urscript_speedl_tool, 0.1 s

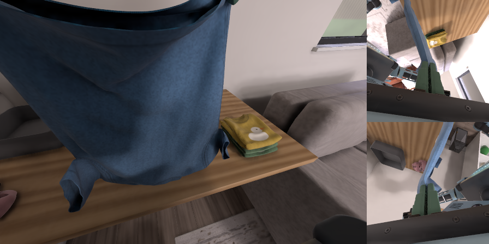R 58 -37 204, -70 70 -12, 54 42 -72, 2. L -201 -38 135, 66 70 28, 7 -42 90, 2. Base. Head -16 38. Camera 1164, 0 62 78, 100 0 0

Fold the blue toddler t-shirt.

speedl(in_tool([0.000, 0.000, 0.000, 0.00, 0.00, 0.00]), a=5) # right
rq_move(253) # right
speedl(in_tool([0.000, 0.000, 0.000, 0.00, 0.00, 0.00]), a=5) # left
rq_move(253) # left
set_base([0.000, 0.000, 0.00])
set_head([0.00, 0.00])
